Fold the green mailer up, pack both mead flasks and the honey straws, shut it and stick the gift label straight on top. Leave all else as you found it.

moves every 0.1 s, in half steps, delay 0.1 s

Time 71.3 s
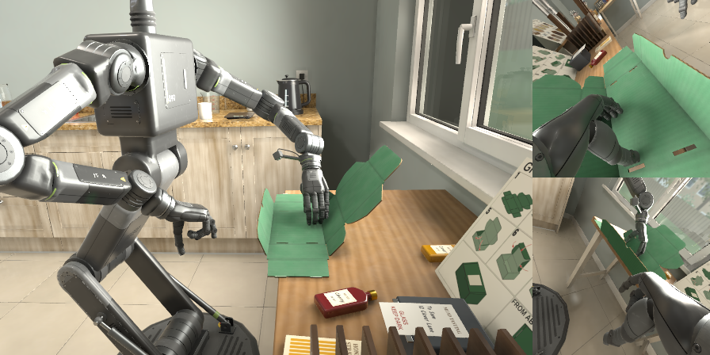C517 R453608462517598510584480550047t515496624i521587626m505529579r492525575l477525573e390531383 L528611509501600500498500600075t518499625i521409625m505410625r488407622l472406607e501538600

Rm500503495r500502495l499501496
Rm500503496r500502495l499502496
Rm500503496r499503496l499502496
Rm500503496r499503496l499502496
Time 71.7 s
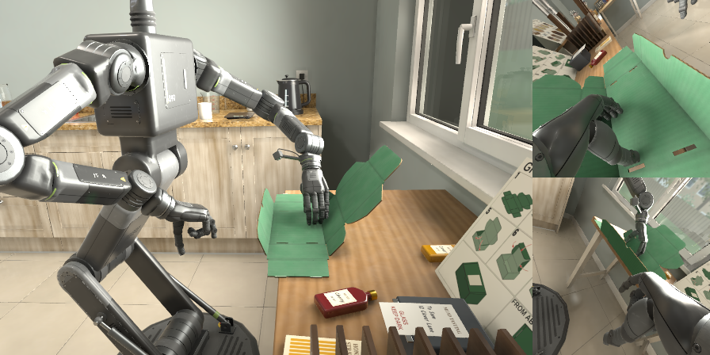C517 R453608463517598510584480550049t515496624i521587626m505533572r492529568l475527567e390531383 L528611509501600500498500600075t518499625i521409625m505410625r488407622l472406607e501538600

R513504498501504493500m500503496r499503496l499502496
R529510492507512481500m500503496r500503496l499502496
R541516489509520473500m500504496r500503496l499503496
R546520489510522469500m500504497r500504496l500503496e448548547
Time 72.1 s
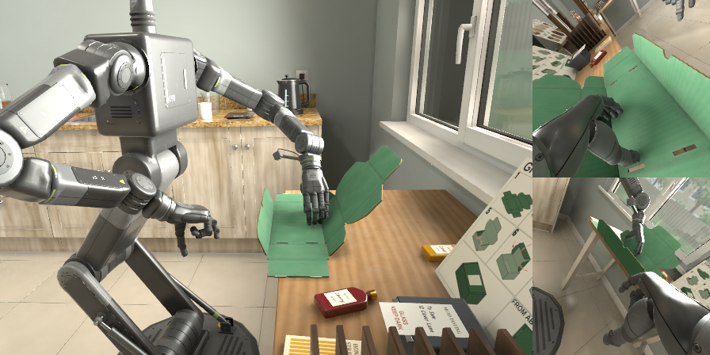C517 R456609462524596511585474546051t515496624i521587626m505536567r490532564l474529562e388533385 L528611509501600500498500600075t518499625i521409625m505410625r488407622l472406607e501538600

R548520490510522469500m500503498r500504497l500503497
R549520489510522469500r500503497l500503497
R548520487509522470500l500503497
R549520489509522470500l500503497
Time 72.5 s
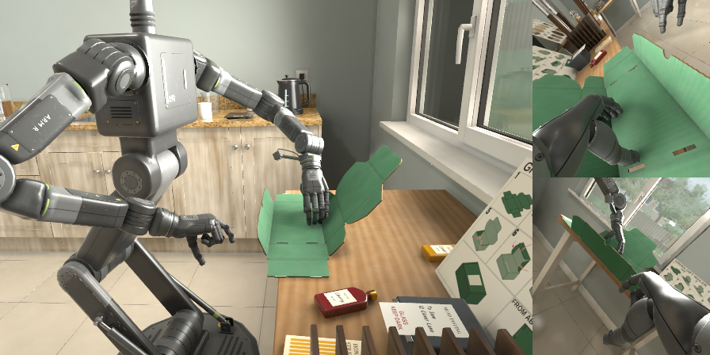C517 R466612460546588514583452530053t515496624i521587626m505540564r490537559l474533557e377544396 L528611509501600500498500600075t518499625i521409625m505410625r488407622l472406607e501538600

R555518491509520470500l500503498
R561512488509516470500
R565502484508504477500
R567488481503486491500
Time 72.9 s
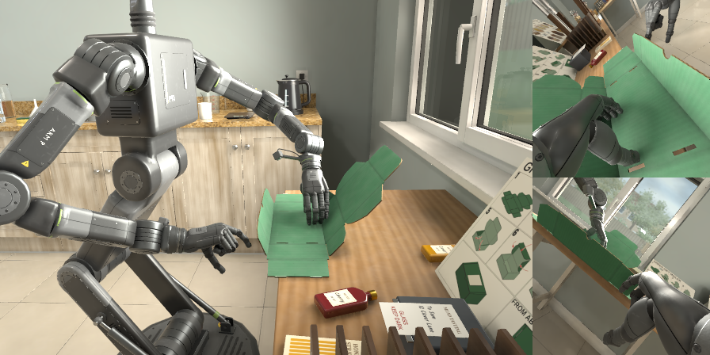C517 R478616457565575511574434515053t515496624i521587626m505540564r490537558l473536554e378555405 L528611509501600500498500600075t518499625i521409625m505410625r488407622l472406607e501538600

R563478483499472504500
R556476490497466511500
R549478497495464514500
R544480503492466517500i499503499
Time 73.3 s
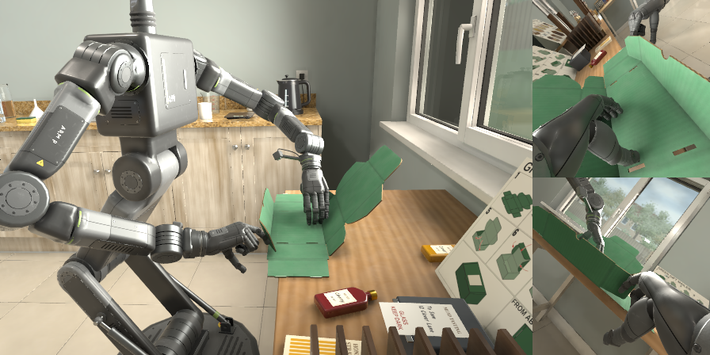C517 R490613455563574522570433526052t515496624i521585626m505540564r490537558l473536554e390553397 L528611509501600500498500600075t518499625i521409625m505410624r488407622l472406607e501538600

R538480509489468523500i499505499
R531482513488472524500i499507499
R527480520485474524500i500508499e516524515
R525480526484476526500i501506500e511542532
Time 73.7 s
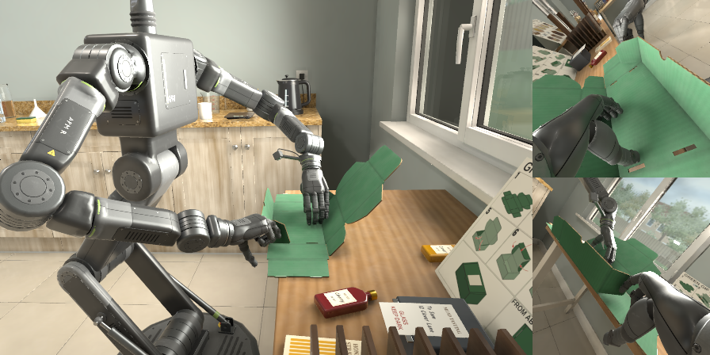C517 R497609457543585529570448549053t515496624i520588625m505540564r490537558l473536554e401551392 L528611509501600500498500600075t518500625i521409625m505410624r488407622l472406607e501538600

R518482528480480527500i502503501
R511480532478482529500i502498502
R501484537477486530500i502493502e536542537
R490488543475490529500i501489501e532550550
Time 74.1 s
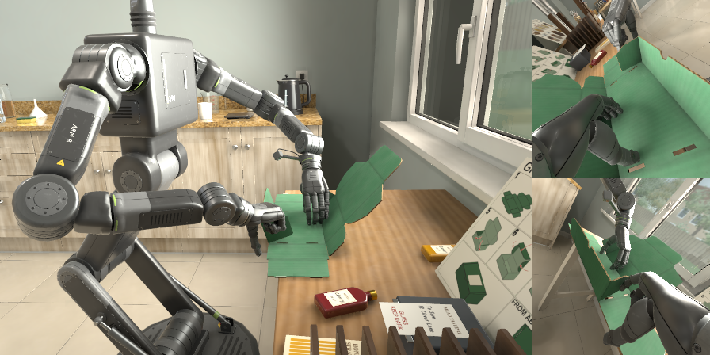C517 R499606462525594522570466563055t515496624i521591626m505540564r490537558l473536554e405558398 L528611509501600500498500600075t518499625i521409625m505410625r488407622l472406607e501538600

R481492543477494525500i500490499e524550556
R476496540481498520500i499496499e516544556
R491498519488502513500i499503498e504536551
R517494485496506504500i498509498e497528544
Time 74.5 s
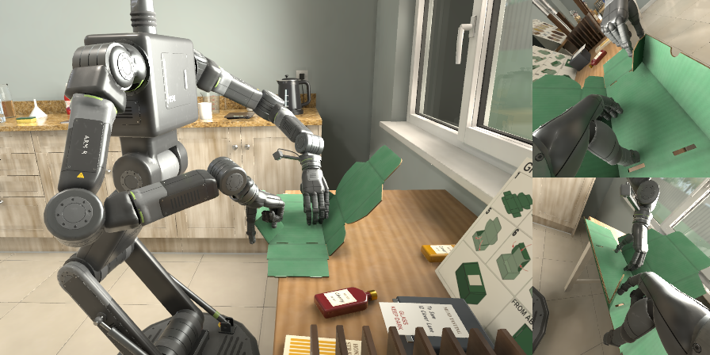C517 R494604470507600506571491569049t515496624i521580626m505540564r490537558l473536554e410569411 L528611509501600500498500600075t519499625i521409625m505410624r488407622l472406607e501538600

R533492454501512499500i499511498e490522537
R529496440504516498500i499514498e485516527
R534500433501516501500i501506500e497506511
R550502426499516501500i501497501e522498494
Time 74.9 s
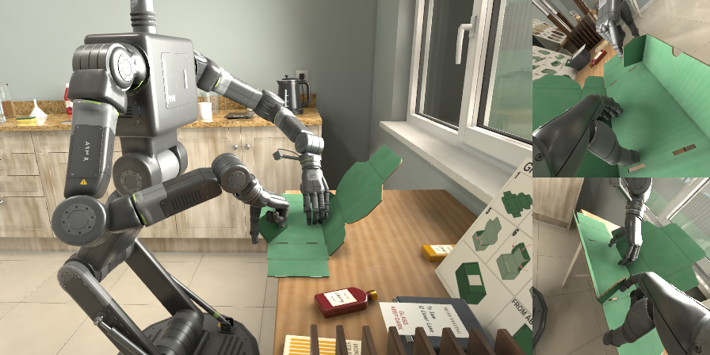C517 R499603462508600506576490564055t515496624i520592624m505540564r490537558l473536554e408572416 L528611509501600500498500600075t518499625i521409625m505410625r488407622l472406607e501538600

R552500439497514500500i501492502
R530502468
hold
hold
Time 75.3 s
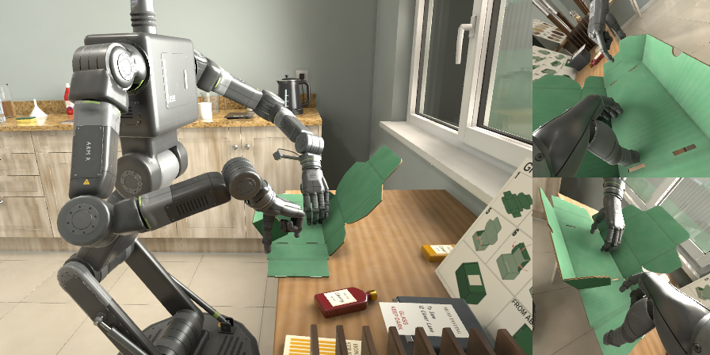C517 R507603451507600505582491557053t515496624i521588625m505540564r490537558l473536554e412572415 L528611509501600500498500600075t519499625i521409625m505410624r488407622l472406607e501538600

Ri500499500
hold
R503500500
R519502485501504501500
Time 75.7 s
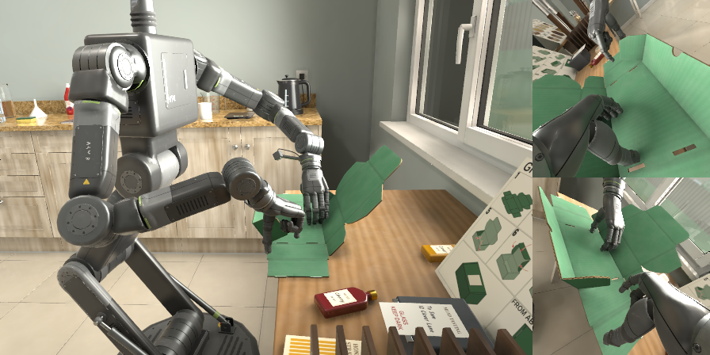C517 R507603451508600505582491557053t515496624i521587625m505540564r490537558l473536554e412572415 L528611509501600500498500600075t519499625i521409625m505410624r488407622l472406607e501538600

R548504458504508504500
R576508440509510508500
R592512438514510511500
R598512452516508509500
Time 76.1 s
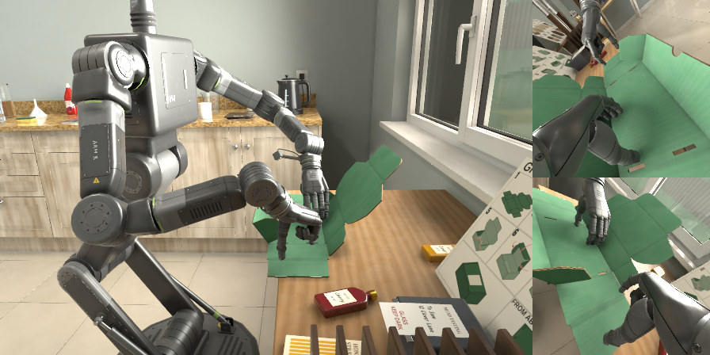C517 R518604443504600509585492552053t515496624i521587625m505540564r490537558l473536554e419571415 L528611509501600500498500600075t518499625i521409625m505410624r488407622l472406607e501538600

R597512468511506505500
R585512492506504503500
R570512519501504501500
R541512539
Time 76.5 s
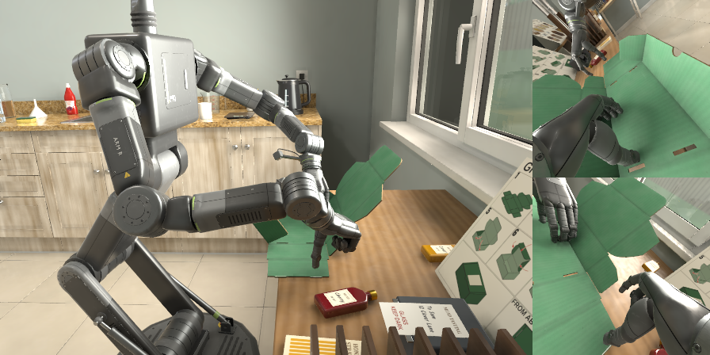C517 R536607438500599517587492548053t515496624i521587625m505540564r490537558l473536554e438568417 L528611509501600500498500600075t519499625i521409625m505410624r488407622l472406607e501538600

R508510546
R476510540
R450508527
R438506513500496500500
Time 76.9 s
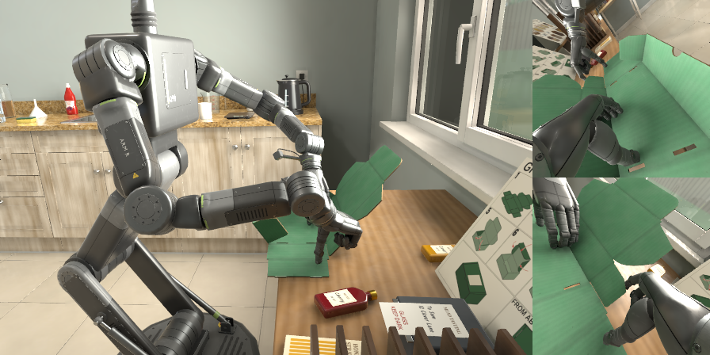C517 R536609447500599516588492547053t515496624i521587625m505540564r490537558l473536554e440570422 L528611509500600500498500600075t519499625i521409625m505410624r488407622l472406607e501538600

R435504507500490500500
R441500516500482500500i502498501
R454488528496476499500i502497501
R471478542493474496500
